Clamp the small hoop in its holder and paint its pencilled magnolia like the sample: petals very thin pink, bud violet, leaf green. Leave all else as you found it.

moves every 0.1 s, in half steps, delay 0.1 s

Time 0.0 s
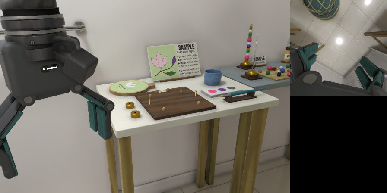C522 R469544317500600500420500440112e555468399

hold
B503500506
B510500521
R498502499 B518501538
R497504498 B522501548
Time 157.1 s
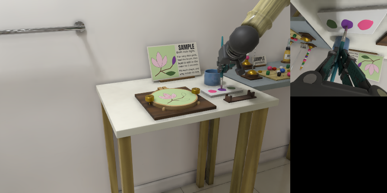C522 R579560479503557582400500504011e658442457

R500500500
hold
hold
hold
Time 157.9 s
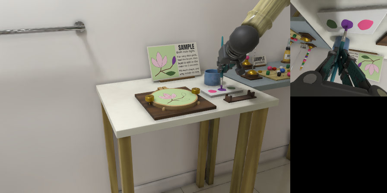C522 R579560479503557582400500504011e658442457

hold
R500500500
hold
hold
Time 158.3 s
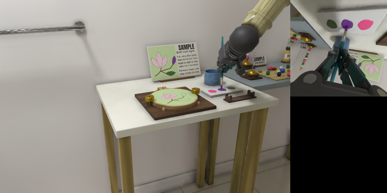C522 R579560479503557582400500504011e659442457

hold
hold
R498502499
hold
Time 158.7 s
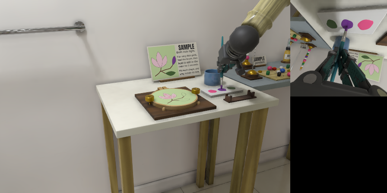C522 R579560479503557582400500504011e658442457

R500500500
hold
hold
hold
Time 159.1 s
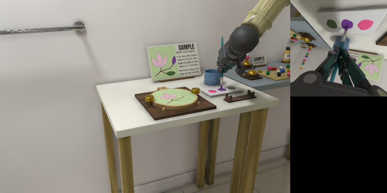C522 R579560479503558582400500504011e659442457

R498502499
hold
hold
R500500500
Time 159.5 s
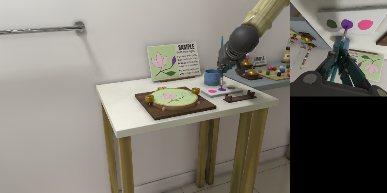C522 R579560479504557582400500504011e658441457

hold
hold
hold
R500474500
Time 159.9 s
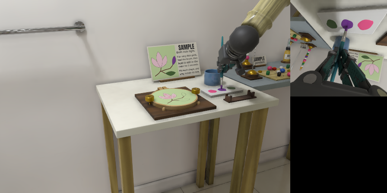C522 R579560479503557582400500504011e658442457

R494448499
R468432488496498500500
R432438477493498500500e469460479
R401464470489500498500e426472490
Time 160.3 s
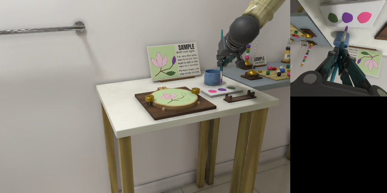C522 R575549478502559581400500503011e658434452

R384490467487500499500e397484496
R379502464487498502500e393492496
R382506464487496502500e398500494
R396516467487498502500e408510498
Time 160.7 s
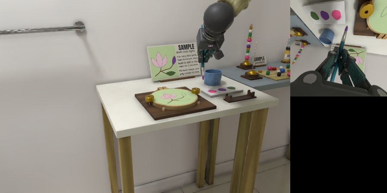C522 R551547471503566575400500503011e635431451

R415528474490498501500e420518501
R451540484495498501500
R484542495
R500524500
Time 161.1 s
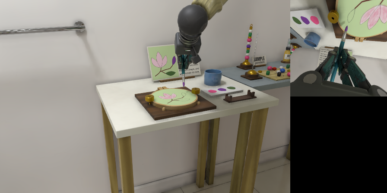C522 R536554467502570571400500503011e622436452

R503508499
hold
R500500500
hold
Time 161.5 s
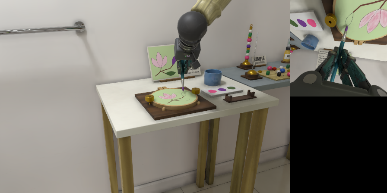C522 R536555466502570571400500502011e622436452

R499504502
R499504502
R500506500
R500506500
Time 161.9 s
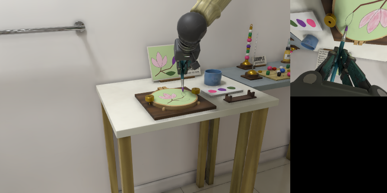C522 R536556467502570571400500502011e621437452

R500506500
R500500500
hold
hold
hold
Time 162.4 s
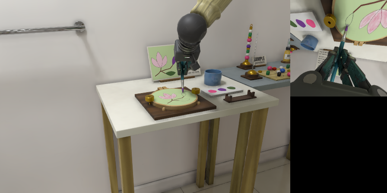C522 R536557467502570571400500502011e621437452

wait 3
R499502497
R500504496
R502504492
R505504491
R506504490
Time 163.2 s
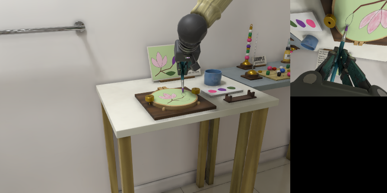C522 R536557466501569572400500502011e621437452

R506504490
R504504489
R502504489
R502504489
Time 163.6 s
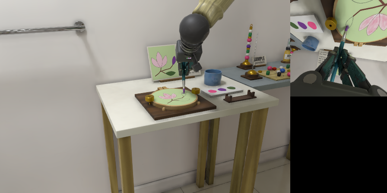C522 R537557464501570572400499502011e621436452

R500504488
R500504488
R498504487
R497504489
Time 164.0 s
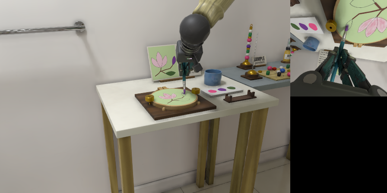C522 R537557463502569572400500502011e619436451

R496504488
R495504490
R495504490
R495504490
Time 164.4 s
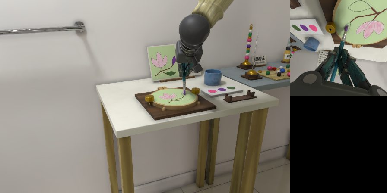C522 R536557461502570572400501502011e618436451

R495504490
R496498491
R498494496
R499492518
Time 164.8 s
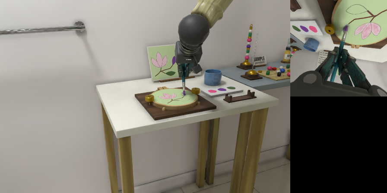C522 R536556459502570571400500502011e617435450

R502494536
R502500536
R501504526
R500506512
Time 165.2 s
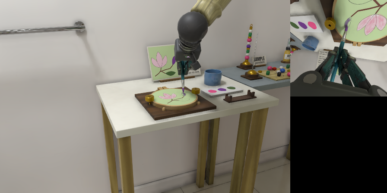C522 R536556466502570571400500502011e621436451

R499508502
R499506495
R496504491
R496504488
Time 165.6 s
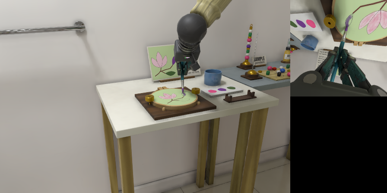C522 R536557466502570572400500502011e619436451

R496504488
R498504487e501510505
R500504488e504508505
R502504489e502502501
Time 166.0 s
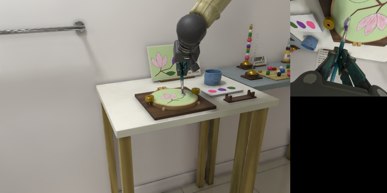C522 R535557464502569572400500502011e619437451

R501504487
R501504487
R501504487
R503504488
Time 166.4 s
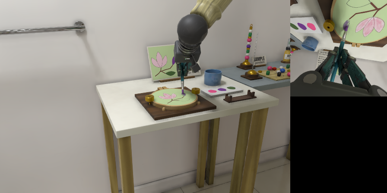C522 R535557462502569572400500502011e618436451

R503504488
R501504487
R501504487
R502498489
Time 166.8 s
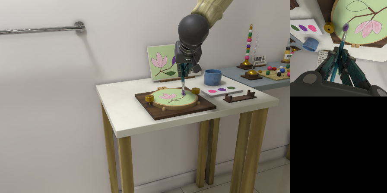C522 R536557460502569572400500502011e617436451

R500494496
R501492514
R500494531
R500500531
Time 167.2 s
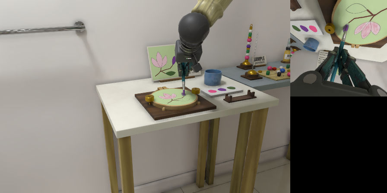C522 R536556463502570571400500502011e620435451

R501504522
R501506510
R499508502
R500506496
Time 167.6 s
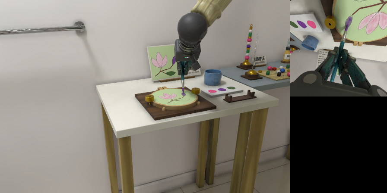C522 R536557466502570571400500502011e620436452

R502504489
R501504487
R500504484
R500504484
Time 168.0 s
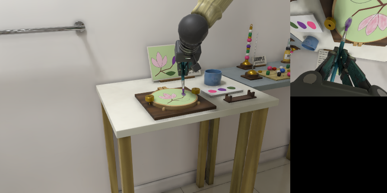C522 R536557464502569572400500502011e619436451

R500504484
R499504486
R499504486
hold
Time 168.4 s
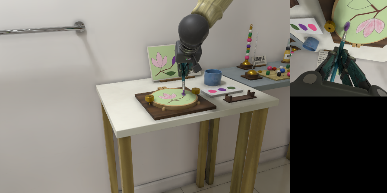C522 R536557462502570572400500502011e618436451

hold
hold
R499480497e516492500
R503454499e533480496
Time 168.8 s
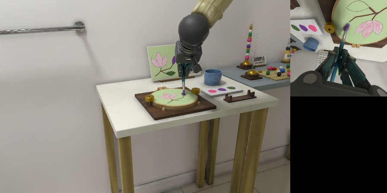C522 R536557461502570572400500502011e619435451

R521434520502500501500
R541436544504502500500
R559458568507504500500
R571484580508504498500
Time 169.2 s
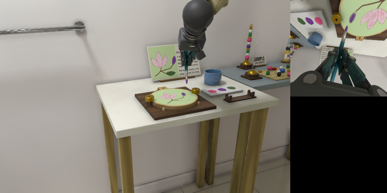C522 R542544467502569573400499503011e634430450

R577496586510504499500e585514514
R578498587510506499500e583518513
R579498585510506499500e578518510
R578496587511504497500e577518507
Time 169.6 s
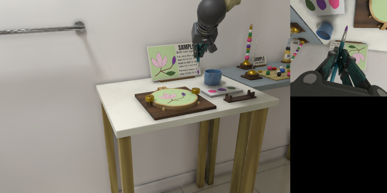C522 R558543486505564576400500506011e652433452

R577496586510504499500e577520504
R573502584510504499500e568522504
R560522567510504499500e546526509
R540542545e517530515
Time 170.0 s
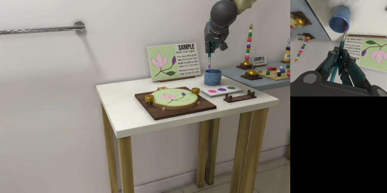C522 R576545505507559581400500509011e666438453

R520550521e495530516
R503544507e483524516
R489526510
R481508516
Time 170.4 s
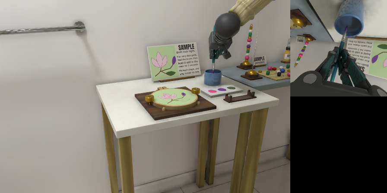C522 R578553509508557581400500510011e664443457

R480500498
R489498472
R508498463
R525498473
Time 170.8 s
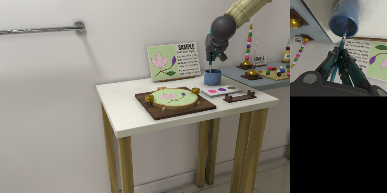C522 R575554507508557581400500510011e662442456

R535500496
R532500517e539510498
R514500532e521510501
R493498535e495506504
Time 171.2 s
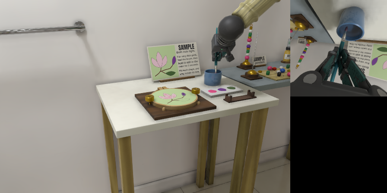C522 R582554508508558581400500510011e669443456

R470498522e471500506
R461500502
R469498481
R484496465
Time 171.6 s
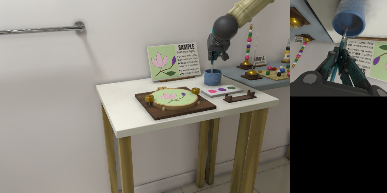C522 R575554510508557581400500510011e662442457

R508498463
R527500474
R535500496
R530500516e536510498
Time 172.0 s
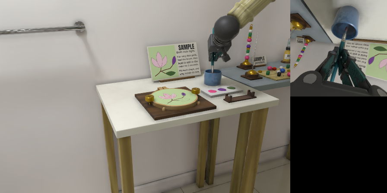C522 R580554505508557581400500510011e666442456

R505500519e508508502
R480496514e482500503
R478474505e487488494
R494452494e514478485
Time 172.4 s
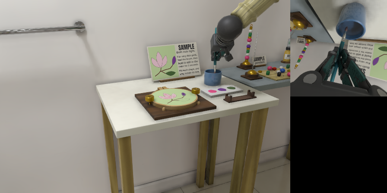C522 R578552508508557581400501510011e666442456

R518444462e537474478
R535452430500502500500e548476475
R545474410e546484479
R549496403e537492485
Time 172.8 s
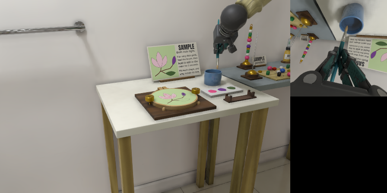C522 R583543498508558581400500510011e676437451

R540524419e514506499
R528548447500502500500
R513558475
R503554490
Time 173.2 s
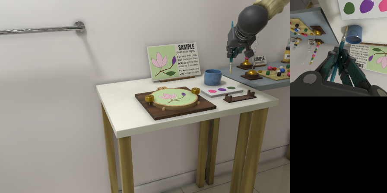C522 R591550484509557582401500511011e676440452

R500548496
R499540497
R498524499e491516511
Re500510504
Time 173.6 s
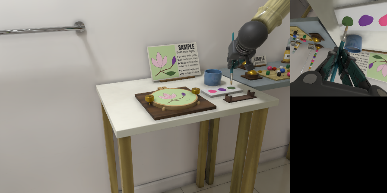C522 R591559483509557581401500511011e671444456

hold
hold
R501498498
hold
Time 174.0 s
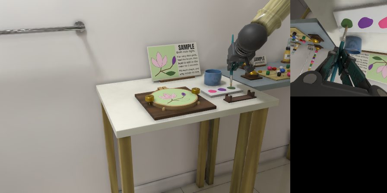C522 R591559483509557581401500511011e671444456

R500502500
R498506499
R498508499
hold
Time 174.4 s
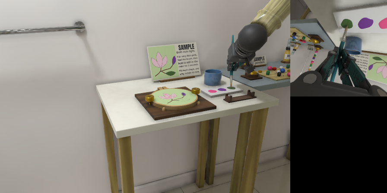C522 R591560483509557581401500511011e671444456

hold
hold
hold
hold
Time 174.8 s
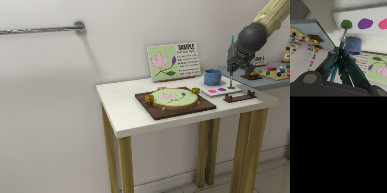C522 R591560483509557581401500511011e671445456

R500500500
hold
hold
hold
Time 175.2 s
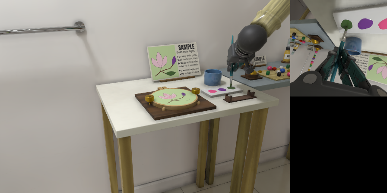C522 R591560483509558581401500511011e671445456

hold
hold
hold
hold
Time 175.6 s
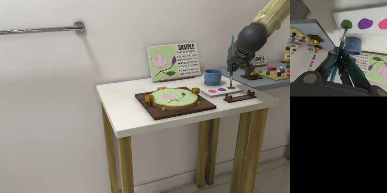C522 R591560483509558581401500511011e671445456

hold
hold
R501502498
hold
